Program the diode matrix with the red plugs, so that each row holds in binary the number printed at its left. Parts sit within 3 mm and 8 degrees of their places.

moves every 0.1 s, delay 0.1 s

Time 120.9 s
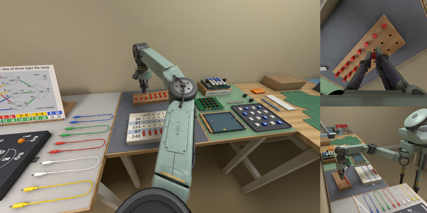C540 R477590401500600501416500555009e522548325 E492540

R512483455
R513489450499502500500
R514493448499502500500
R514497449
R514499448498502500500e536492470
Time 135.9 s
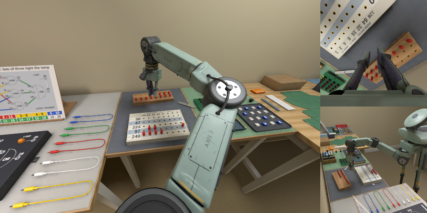C540 R492581381499600499418500557018e547542311 E492540

R502505551501498499500
R502506546
R502508538502499499500
R502511531
R501516518501499500500
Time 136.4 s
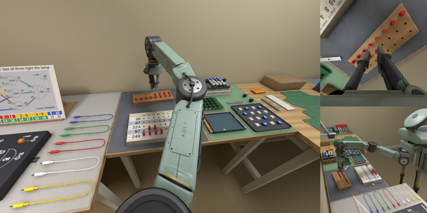C540 R493585405500600499416500555018e524547324 E492540

R500519507
R500518501
R501513500
R500507501
R500504500
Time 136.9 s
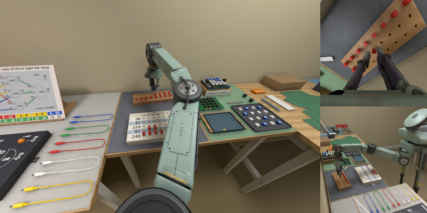C540 R493592407500600500416500554018e525551325 E492540

hold
hold
hold
R500505500
R500510500
R500515500
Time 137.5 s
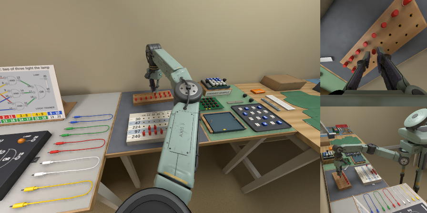C540 R493593407500600500416500554018e526552325 E492540

R500515501
R500512500
R500508500500500500482
hold
R499502500
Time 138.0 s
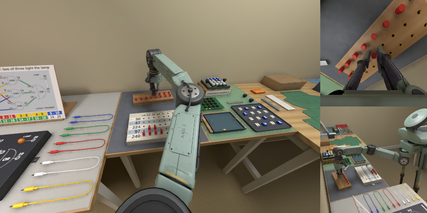C540 R493599407500600500416500555016e528554325 E492540

hold
hold
hold
hold
hold
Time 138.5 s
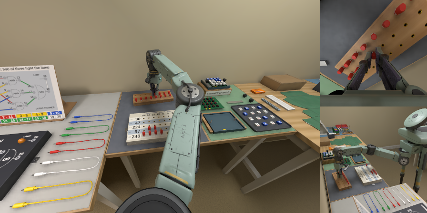C540 R493600407500600500416500554009e528554325 E492540

hold
R500495500
R500488500
R500479499
R500474496
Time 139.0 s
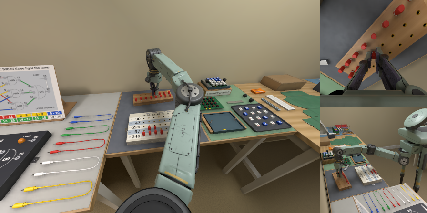C540 R493597407500600500416500554009e527553325 E492540

R501472485
R501473471500501500500
R502478457500502500500
R502484449e542483472
R502490444499502500500
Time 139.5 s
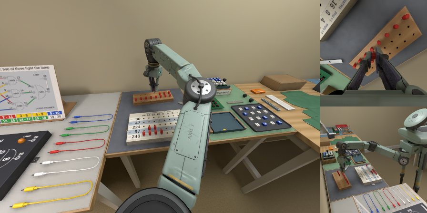C540 R493584394500600501417500556009e540544316 E492540

R502493442
R502497442498502501500
R502500443498502501500
R502502443499503500500
R502503443
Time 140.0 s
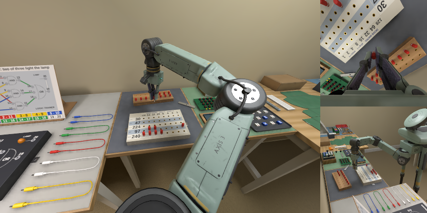C540 R494581365500600501419499558009e558540300 E492540

R501504447499502500500
R501505452498502501500
R501507461
R501510469
R500514483499501500500e508502491
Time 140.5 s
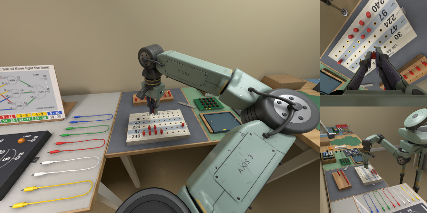C540 R495583342500600501421500561009e567539289 E492540

R500517493
R500516499
R500512500
R500508500
R500504500
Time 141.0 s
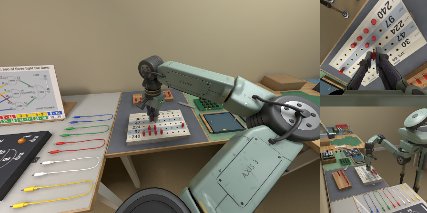C540 R495591337500600500421500561009e569542288 E492540

R500502501
R500501500
R500501500
hold
hold
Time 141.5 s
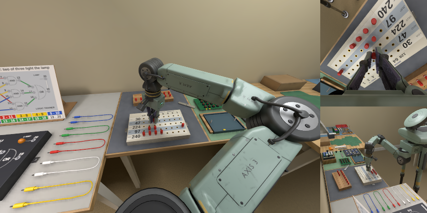C540 R495592338500600500421500561009e569542288 E492540

R501503500
R501506500
R501509500
R500511500
R500514500
R500516500
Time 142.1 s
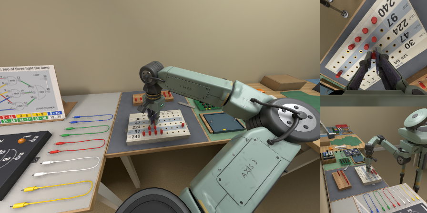C540 R495596338500600500421500561009e570544288 E492540

R500516500
R500515500
R500513500
hold
hold
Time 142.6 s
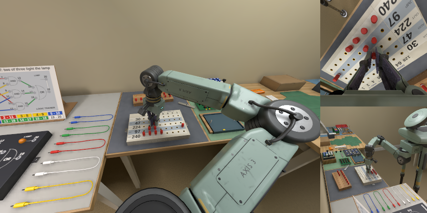C540 R495598338500600501421500562009e570545289 E492540

R500507500
R500502500499500500510
R500501500499500500509
hold
hold
hold
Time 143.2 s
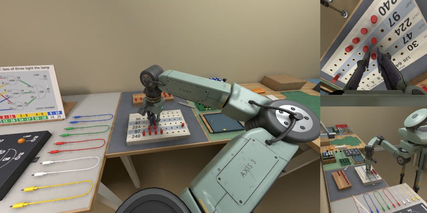C540 R495598338500600500421500562018e570545288 E492540

hold
R500494500
R500487500
R500479501
R500474504
R502474517500499500500
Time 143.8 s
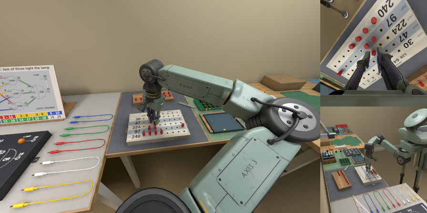C540 R495592338500600500421500562018e570543288 E492540

R503476532
R504482546500499500500e481493520
R504487553500498500500
R505492556
R505496557501498500500
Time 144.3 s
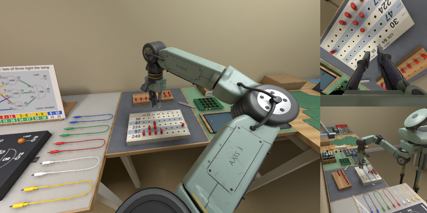C540 R497581361500600499420500560018e560540299 E492540

R505499557501498499500
R505500559501498499500
R505502559501498500500
R505504557502498500500
R504505553502498499500
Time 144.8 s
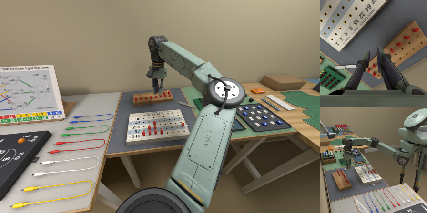C540 R500581390499600499418500557018e543544314 E492540

R503506549502498499500
R503509541
R503512533501499500500
R502516519501499499500
R500519508
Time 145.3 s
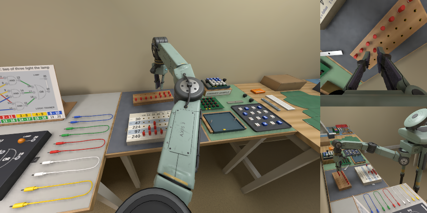C540 R501586409499600499416500555018e524549325 E492540

R501517501
R501513500
R500507501
R500504500
R499502500
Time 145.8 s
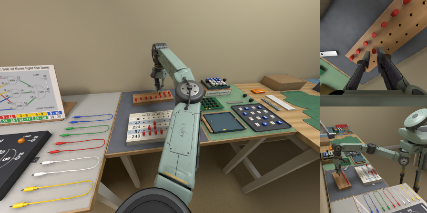C540 R502592409500600500416500555018e527551325 E492540

hold
hold
hold
R500505500
R500509500
R500514500
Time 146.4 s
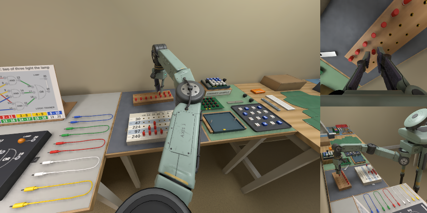C540 R501594409500600500416500555018e528552325 E492540

R500514500
R500512500
R500507500500500500482
R500504500
R500502500
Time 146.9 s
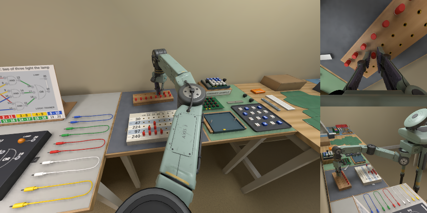C540 R501599409500600500416500555014e529554325 E492540

hold
hold
hold
R500495500
R500488499
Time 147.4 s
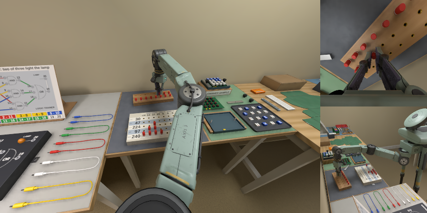C540 R502599409500600500416500555009e529554325 E492540

R500479499
R499473496
R497470483
R494473468500501500500
R493478454
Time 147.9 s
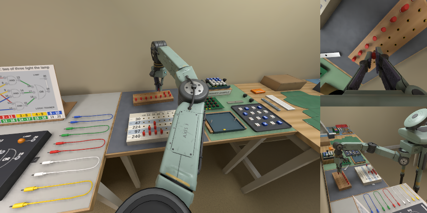C540 R500586402501600501416500555009e533547321 E492540

R491485447499502501500
R490491442499502501500
R489495440499502501500
R489498441498502500500e529489472
R490500441498502500500
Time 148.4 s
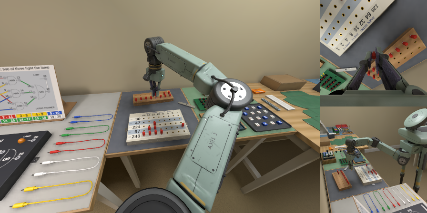C540 R495581374500600501418500557009e552541306 E492540

R489501440498502501500
R490502442499502501500
R490504447499502500500
R491505452499502500500
R493508459498502501500
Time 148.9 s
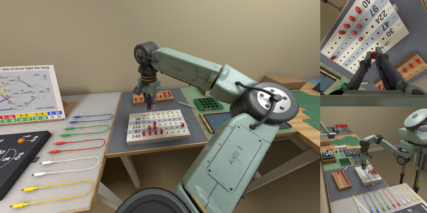C540 R490582348501600501420500560009e561538296 E492540

R495511468
R497515482
R498517493
R499516499
R500511500
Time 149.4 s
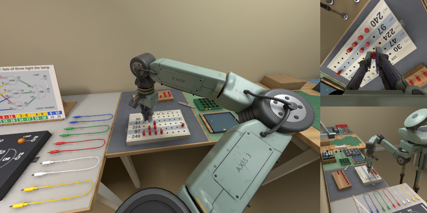C540 R488590337500600500421500561009e566540292 E492540

R500507500
R500505500
hold
R500501500
hold
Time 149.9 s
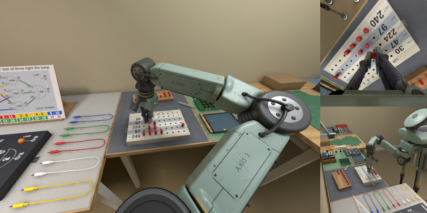C540 R488592337500600500421500561009e566542292 E492540

hold
R500503500
R501506500e499498499
R501509501e500500499
R500511500
R500514500
R500518500
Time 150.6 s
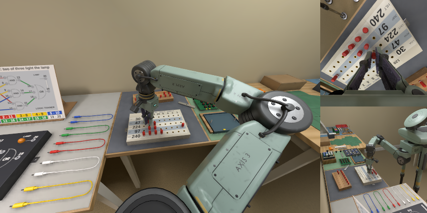C540 R488594337500600500421500561009e566542292 E492540

R500518500
R500518500
hold
hold
R501507500
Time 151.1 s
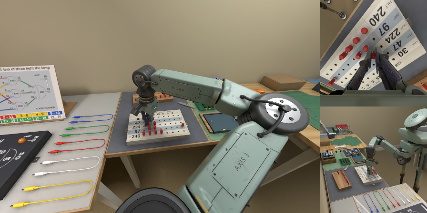C540 R488598337499600500421499561009e567543293 E492540

R501502500500500499510
R501501500500500499509
hold
hold
hold
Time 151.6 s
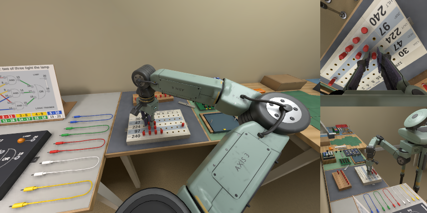C540 R488598337500600500421500561018e567543292 E492540

hold
R500495500
R500488500
R500480501
R500476503
R503475514
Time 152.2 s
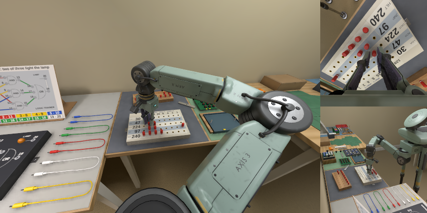C540 R488593337500600500421500561018e566541292 E492540

R508476527
R512481540500499500500
R513487547500498500500
R514492551500498500500
R514496550500498500500
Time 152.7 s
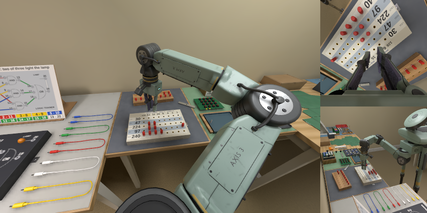C540 R493582352500600500420500560018e561539296 E492540

R515498551
R515500552501498499500
R515501552
R514501551501498500500
R515502553
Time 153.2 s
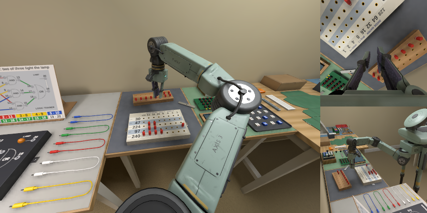C540 R500581378500600499418501558018e552542308 E492540

R514503552502498499500
R514504549502498499500
R512506543
R511509537501499499500
R508512530501499499500
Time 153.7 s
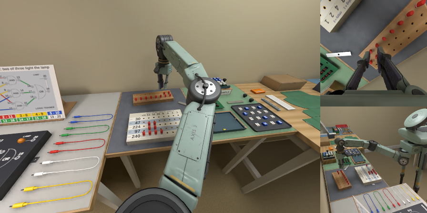C540 R508583405499600499417500555018e529547323 E492540

R504515517
R502519507
R500517502
R500512501
R500507500
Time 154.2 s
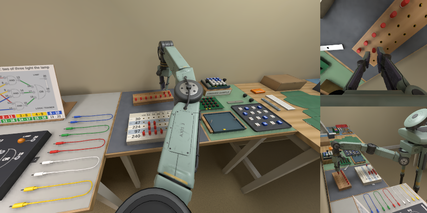C540 R510591411500600500416500555018e527551325 E492540

R500504500
hold
hold
R500501500
hold
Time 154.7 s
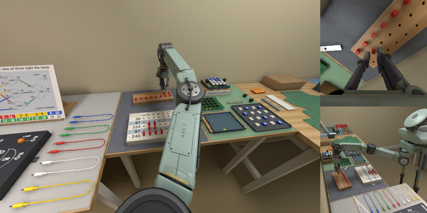C540 R510592411500600500416500555018e527552325 E492540

hold
R500504500
R500509499
R500514500
R501514500
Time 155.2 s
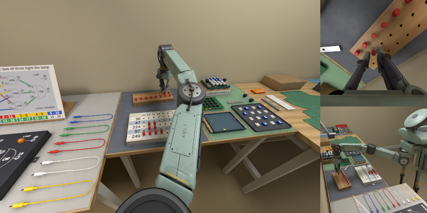C540 R510595411500600500416500555018e529553325 E492540

R500512500
R500508500500500500482
R500504500
R500502500
hold
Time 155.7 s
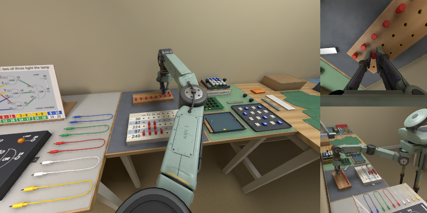C540 R510599411500600500416500555011e531555325 E492540

hold
hold
hold
R500495500
R500489500
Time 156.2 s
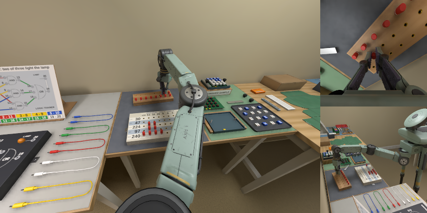C540 R510599411500600500416500555009e531555325 E492540

R499479499
R498474497
R495472487
R491474473
R486479461500501500500
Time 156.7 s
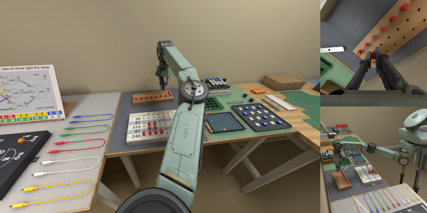C540 R508586405500600500416500555009e533548321 E492540

R482484453
R481490448499502501500e535486474
R481494447499502501500
R480497447499502501500
R479499447498502501500
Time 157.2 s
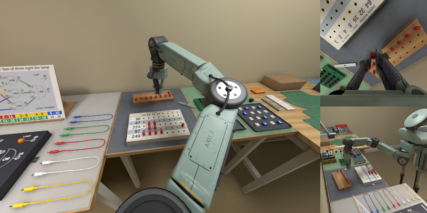C540 R499581383501600502418500557009e547543311 E492540

R480500446498502501500
R480501446
R480501447499502500500
R480502447499502500500
R482504451499502501500
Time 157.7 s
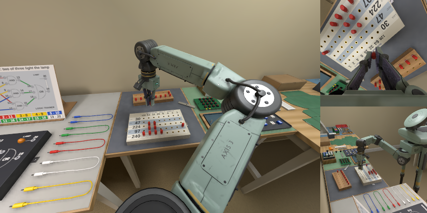C540 R489581355501600501420500559009e557539301 E492540

R483506456499502501500
R486508463e506504496
R489510472e505513504
R494514484e504516506
R497517494
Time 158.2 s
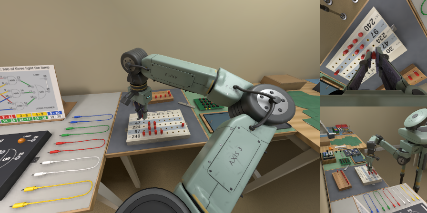C540 R482585336500600501421500561009e561540297 E492540

R499515499
R500512501
R500507500
R500505500
hold
